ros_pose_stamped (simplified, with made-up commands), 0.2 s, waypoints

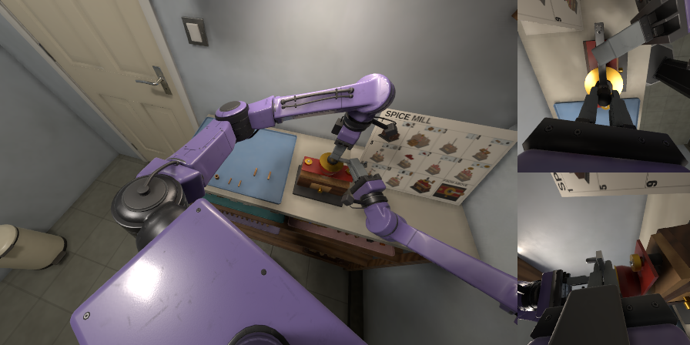R 572 14 179, 67 74 0, 0 0 -100, 7. L 548 76 212, 0 0 -100, -99 -15 0, 24. Base. Head 40 58. Camera 103 44 663, 41 34 -85, 64 -77 0
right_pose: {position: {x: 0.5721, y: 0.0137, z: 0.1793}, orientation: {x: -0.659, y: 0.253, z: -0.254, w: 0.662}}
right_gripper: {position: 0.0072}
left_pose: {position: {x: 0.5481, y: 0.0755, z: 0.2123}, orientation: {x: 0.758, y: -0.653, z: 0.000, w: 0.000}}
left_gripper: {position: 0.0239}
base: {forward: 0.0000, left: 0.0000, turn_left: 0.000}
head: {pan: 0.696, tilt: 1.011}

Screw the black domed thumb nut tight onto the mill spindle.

right_pose: {position: {x: 0.5726, y: 0.0139, z: 0.1792}, orientation: {x: -0.659, y: 0.254, z: -0.252, w: 0.662}}
right_gripper: {position: 0.0000}
left_pose: {position: {x: 0.5477, y: 0.0758, z: 0.2122}, orientation: {x: 0.740, y: -0.673, z: -0.001, w: 0.000}}
left_gripper: {position: 0.0000}
